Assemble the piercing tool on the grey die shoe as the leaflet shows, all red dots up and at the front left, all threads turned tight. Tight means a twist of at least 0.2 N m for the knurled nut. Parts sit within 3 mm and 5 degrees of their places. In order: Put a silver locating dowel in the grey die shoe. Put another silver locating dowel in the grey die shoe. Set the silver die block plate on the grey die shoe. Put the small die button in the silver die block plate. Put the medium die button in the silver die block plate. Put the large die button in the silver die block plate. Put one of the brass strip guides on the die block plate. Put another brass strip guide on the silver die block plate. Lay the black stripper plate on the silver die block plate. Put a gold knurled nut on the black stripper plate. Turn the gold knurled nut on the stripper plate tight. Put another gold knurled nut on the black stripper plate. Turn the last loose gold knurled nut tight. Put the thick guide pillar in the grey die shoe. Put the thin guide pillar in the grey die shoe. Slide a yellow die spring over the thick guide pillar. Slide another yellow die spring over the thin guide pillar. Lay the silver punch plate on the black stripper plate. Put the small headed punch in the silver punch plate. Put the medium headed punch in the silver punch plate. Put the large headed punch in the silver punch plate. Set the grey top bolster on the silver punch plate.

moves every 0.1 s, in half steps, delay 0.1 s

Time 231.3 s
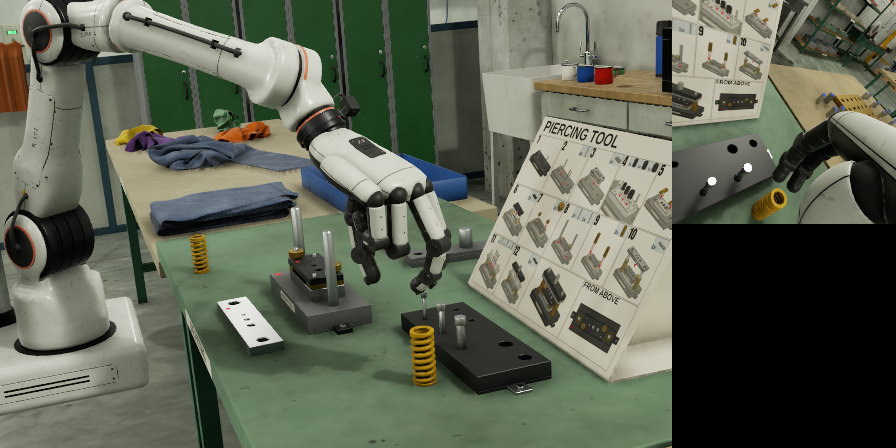C514 R515582513502600499579498438058t522526676i533606678m509605677r486557594l469556584e400499587

R516532467
R506528490
R500514500
hold
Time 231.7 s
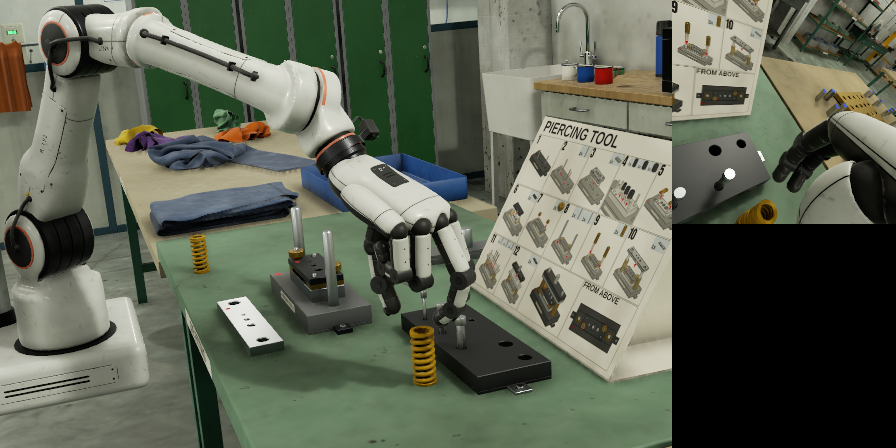C514 R519589505502600498579498438058t522527676i533606678m509606677r486557594l469556584e406503581

hold
hold
hold
hold
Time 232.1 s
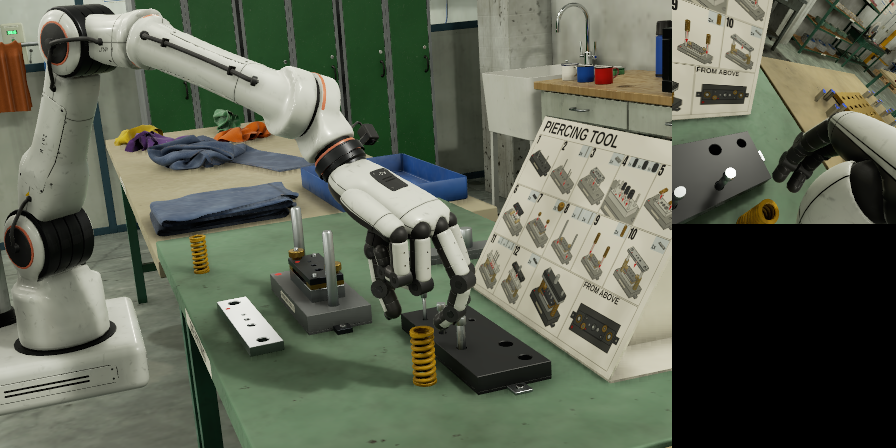C514 R519590505502600498579497438058t522527676i533606678m509606677r486557594l469556584e406502581

R498498504
hold
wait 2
R498508501t500505500i500495500m500496500
R498518501501502497500
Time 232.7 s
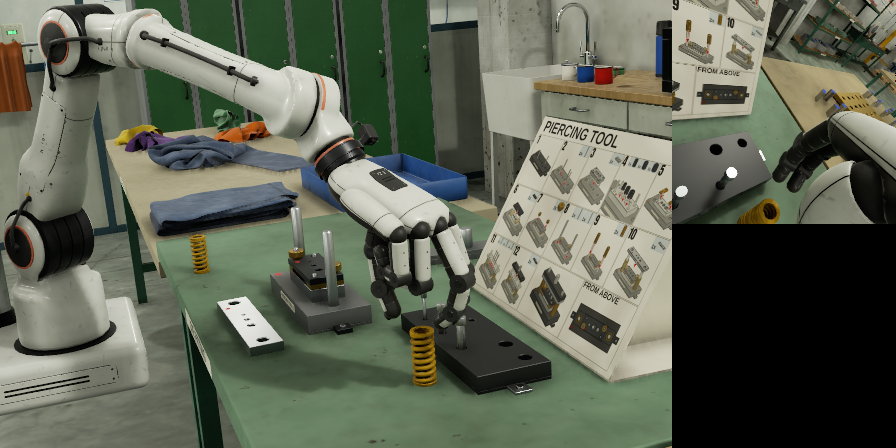C514 R519590505502600498579497438058t522527676i533606678m509606677r486557594l469556584e406502581

R498528501i500495500m500496500
R497528502t500504500i500495500m500496500
R497526502i500495500m500496500
R498518501t499503500i500495500m500496500
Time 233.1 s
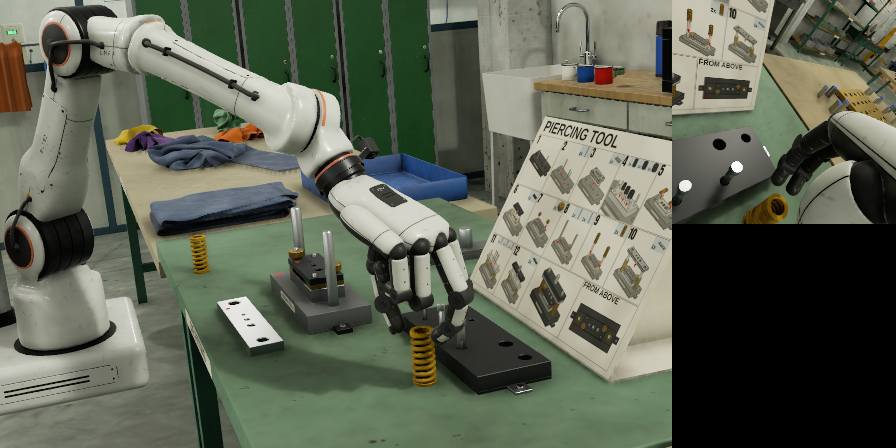C514 R519596505503600498578496437047t522532676i533599678m508601677r486557594l469556584e407503581

Rt499504500i500495500m501496500
R498500501i500495500m501496500
Rt500504500i500495500m500496500
Rt500504500i500495500m500496500
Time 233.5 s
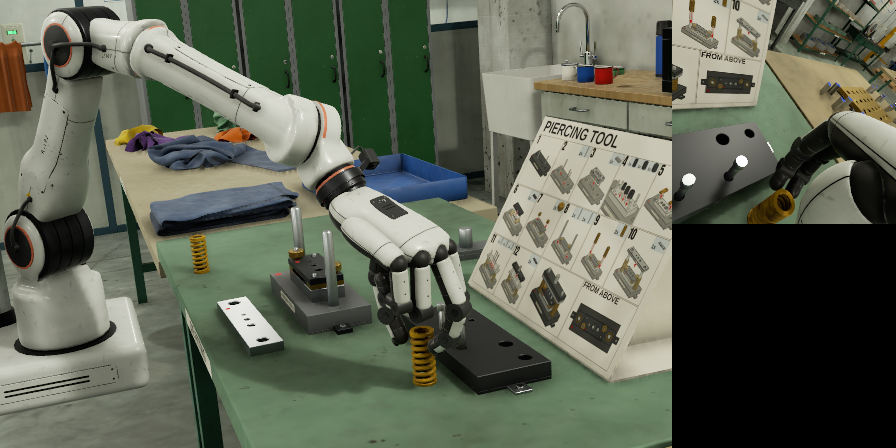C514 R519599505503600498578496437036t521536676i533593678m509595677r486557594l469556584e407503580

Rt500504500i500495500m500496500
Rt500504500i500499500m500496500
Rt500504500i500501500m500496500
Rt500505500m500496500
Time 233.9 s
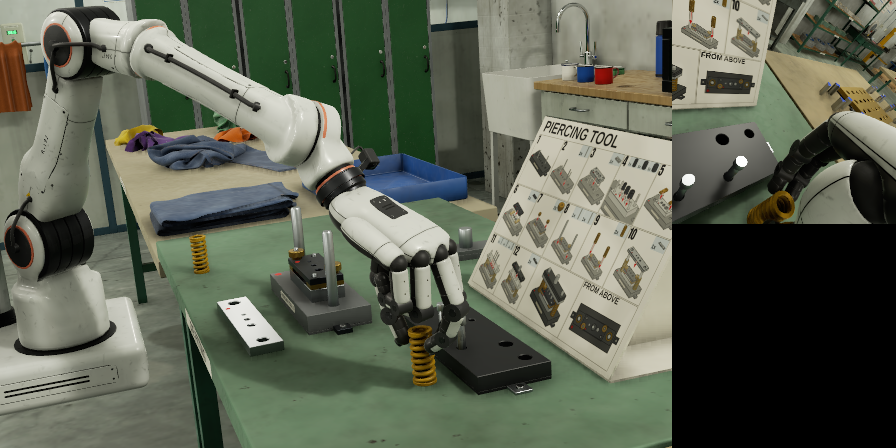C514 R519599505503600498578496437027t521541677i534588678m509590677r486557594l469556584e407503580

Rt500505500m500501500
Rt500504499i500496499m500498499r500500499
Rt501509497i499493498m499495497r500500496l501500497
Rt501510497m499493497l501501496
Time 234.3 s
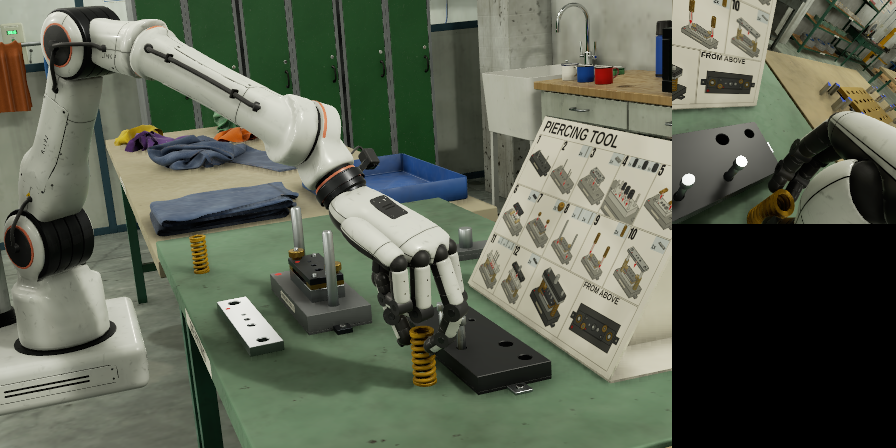C514 R519599505503600498578496437025t522544677i534589678m509590678r486557594l469556584e407503580

Rt501509497m500494498r500500496
R498492501t500510498i499494499r500500496l501501496
R498478504r500500496
R496460512r500501496l500501497
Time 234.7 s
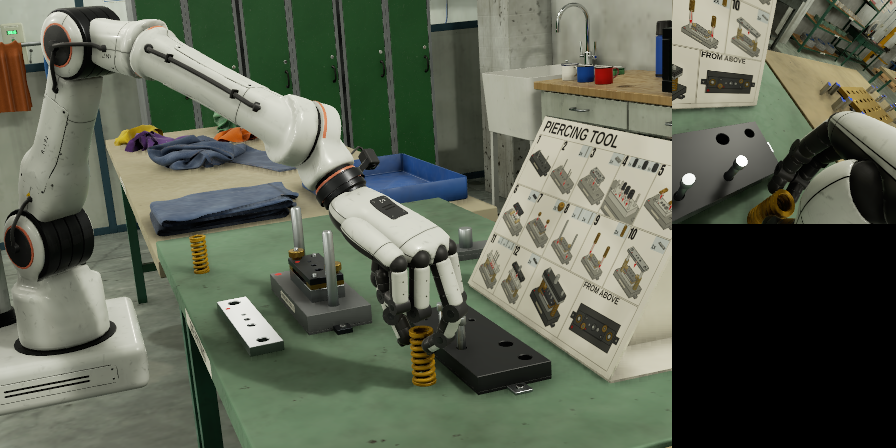C514 R519598505503600498578496437022t522544676i533588678m509588677r486557589l470557580e407503580

R486446532t501510497r499501496l500501497
R477440551t501512496m499494498r499501496l500501497
R471440569t502514496i499493498r500501496l500501497
R467440578t502515496m500493498r500501497l500501497
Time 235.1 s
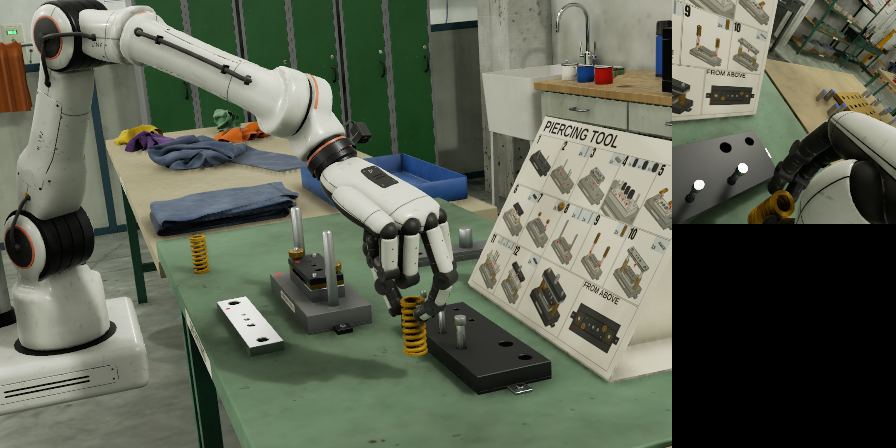C514 R517588511504600498578495437022t521544676i534587678m509588677r486557583l470558575e401500586

R466440583r500502498
R464438584m500493497
R464440584r499502499
R464444584
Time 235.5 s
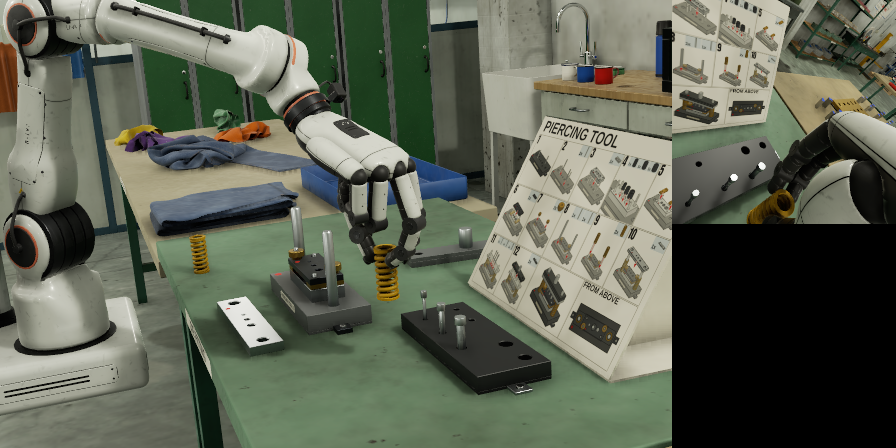C514 R510575529505600497578495437022t521545676i534587678m509588678r486559580l469559572e388494596

R463446587
R463450590
R463456590502498503500
R462462592
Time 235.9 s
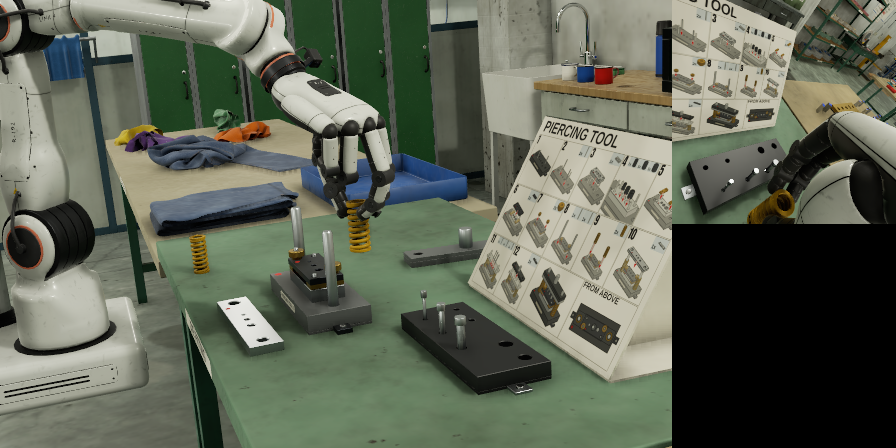C514 R502564547505600497578494437022t521545676i534587678m509588677r486560580l469559572e374493604

R460468594
R460476596
R461482595
R461488598
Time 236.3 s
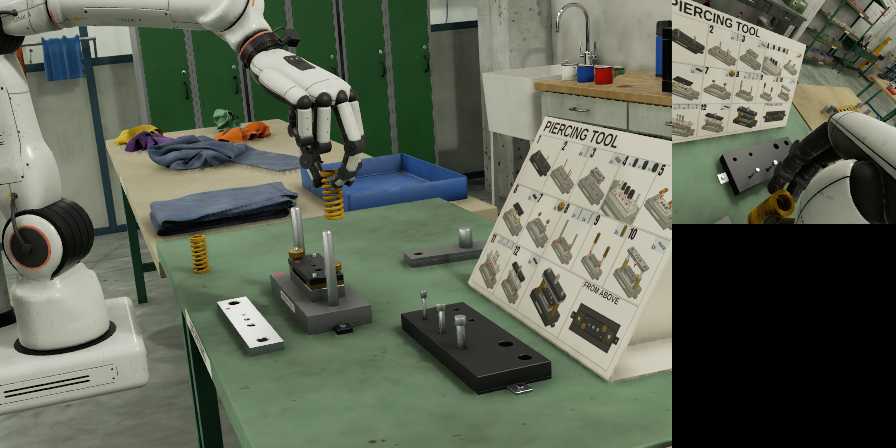C514 R493557568504600496578494438022t522545676i534587678m509588677r486560580l469559572e360494607

R460494596
R461496598
R459498599
R462502592
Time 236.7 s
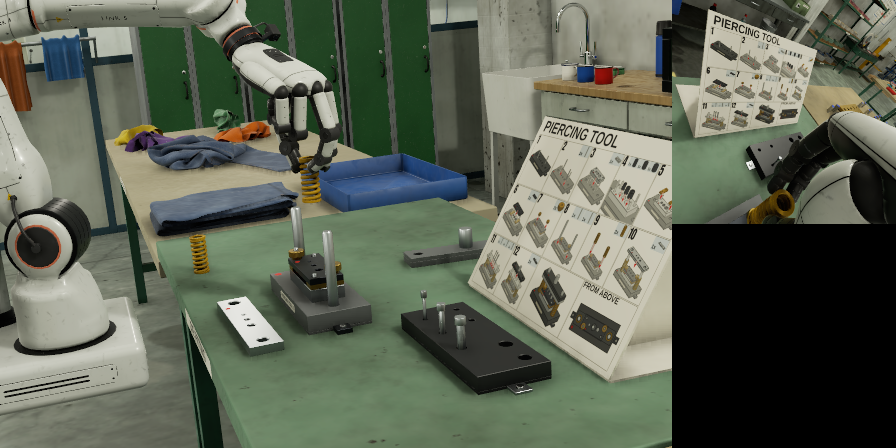C514 R485555589505600496578494437022t522545676i534587678m509588677r486560580l469559572e349496603

R469508577
R476516558
R488522530
R497522511
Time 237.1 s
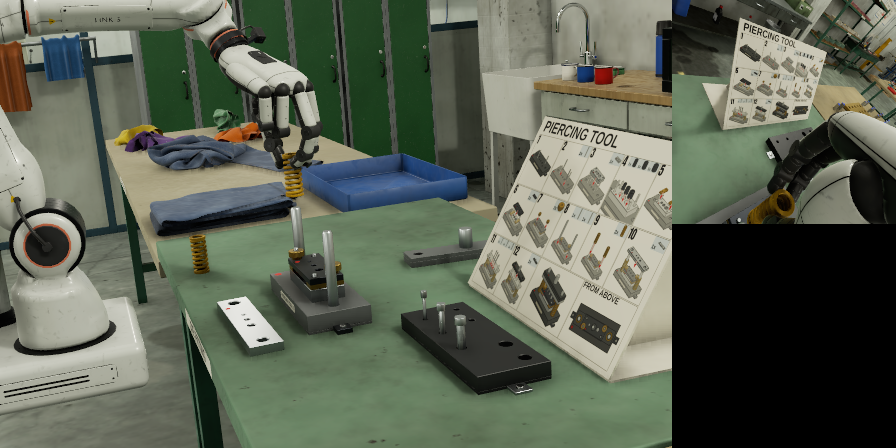C514 R478557607504600496578494437022t522545676i534587678m509588677r486560580l469559572e346498596

R499512503
hold
hold
hold
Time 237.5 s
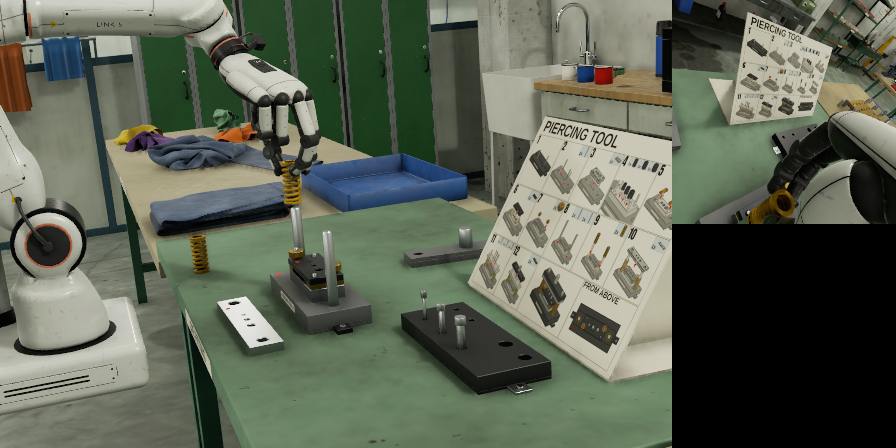C514 R477560608503600498578496438022t522545676i534587678m509588677r486560580l469559572e347497596

hold
R502500499
R502500496
hold
Rt500514496i499492497r500501499
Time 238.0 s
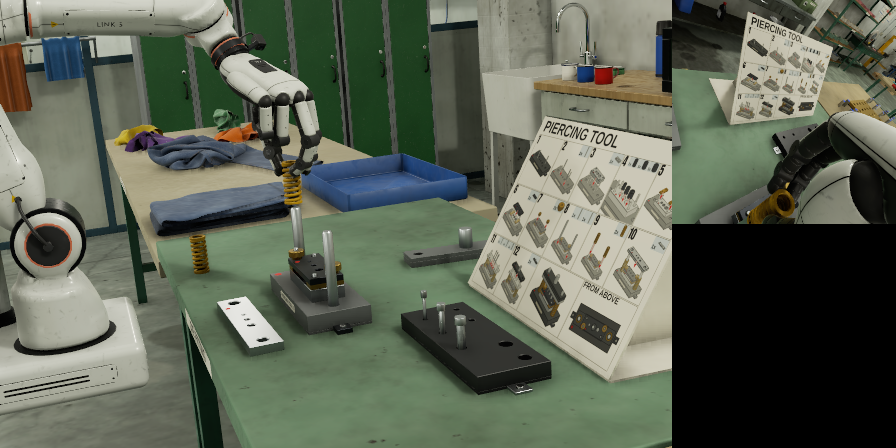C514 R477560608503600498578496438022t522545676i534587678m509588677r486560580l469559572e347497596

hold
hold
R498502501501500497500
R498506501501500495500
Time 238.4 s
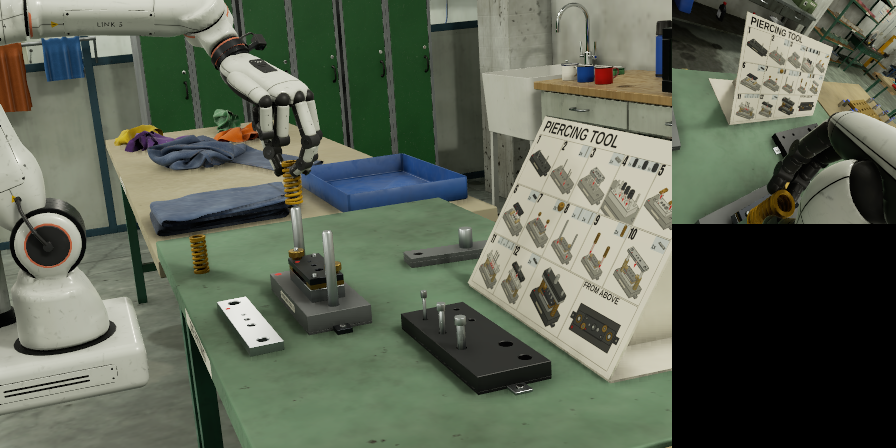C514 R477560608503600498578496438021t521544676i534586678m509588677r486561579l469559572e347497596

R498508501502502496500
R498506501
R500506500
R500508500
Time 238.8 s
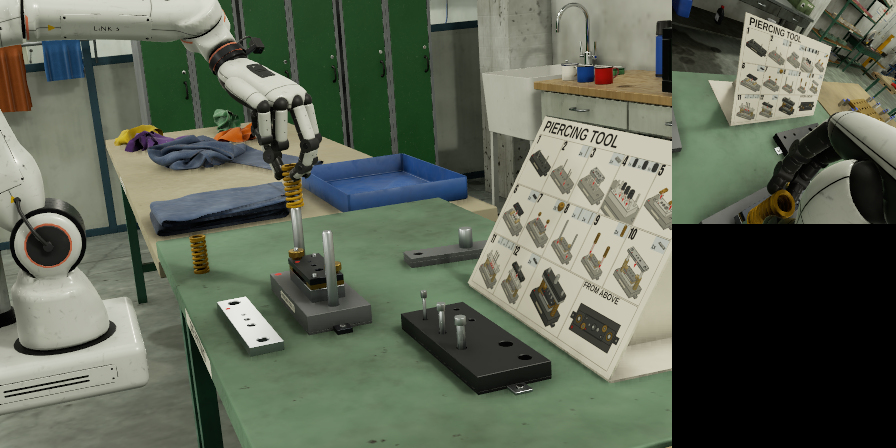C514 R477561608506600499577495437021t521544676i534586678m509588677r486561579l469559572e345498596

R499510498
R499510498
R500506500t502514496i498493498
hold
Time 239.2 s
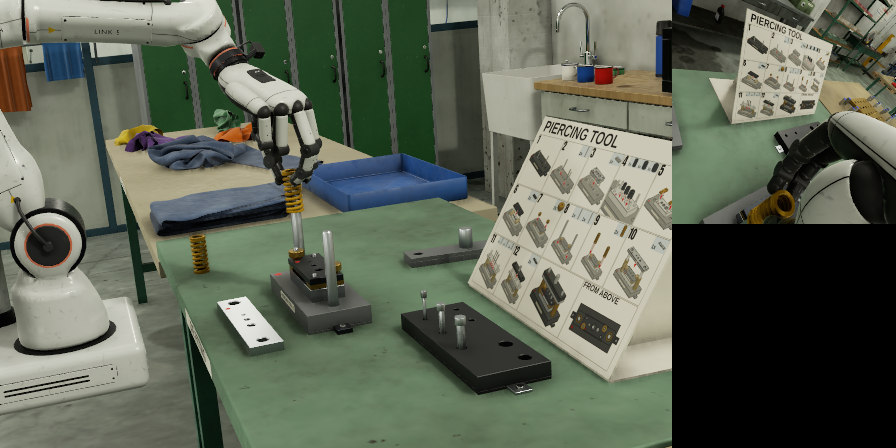C514 R477564608506600499577495437021t521544676i534586678m509588677r486561579l469559572e345498596

hold
R501516497
R501536497
R500550500
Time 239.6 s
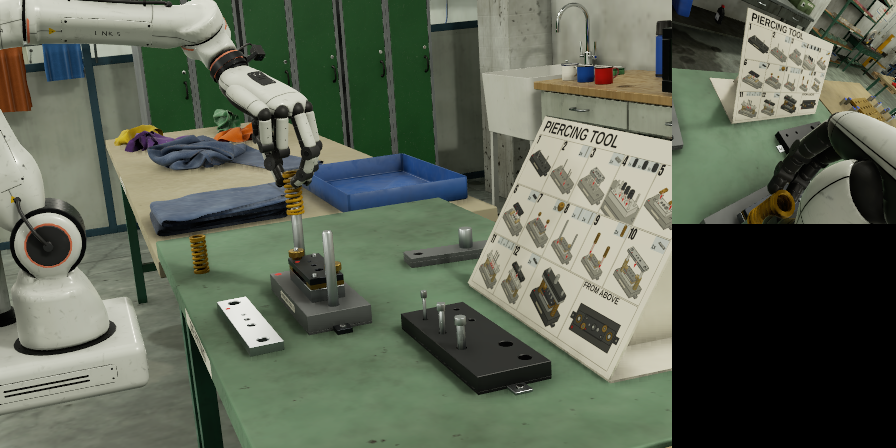C514 R477565608506600499577495437022t521544676i534587678m509587677r486561579l469559572e346498596

R500552500
R501556497
R501556497501498497500
R499556498
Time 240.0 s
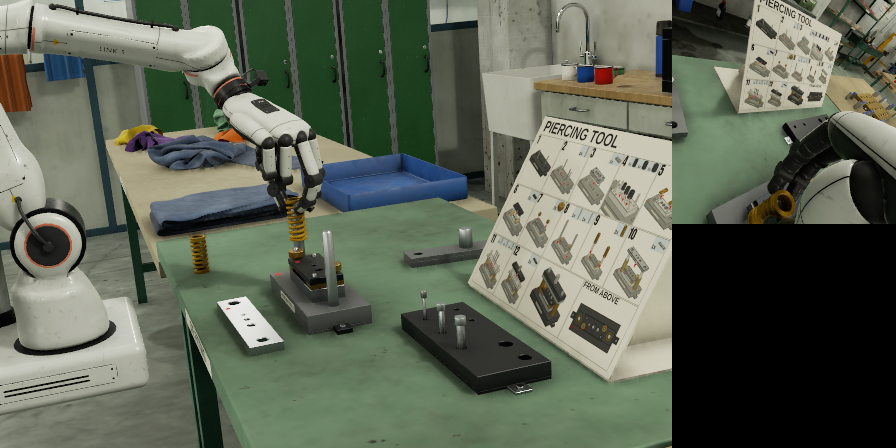C514 R478577608505600499578495437022t521544676i534587678m509587677r486561579l469559572e347497597

R499554498
R502544499
R502530499
R499514498
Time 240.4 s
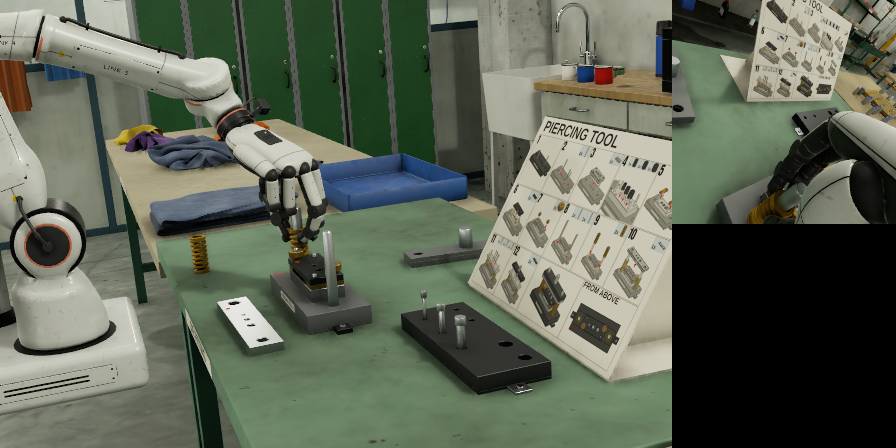C514 R478589608506600499578494438022t521544676i534587678m509587677r486561579l469559572e350496597

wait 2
Rt501511497i499494498m500495498
Rt500504499i500498499m500498499
R499498498t500499500i500501500m500501500
Rt500499500i500501500m500501500
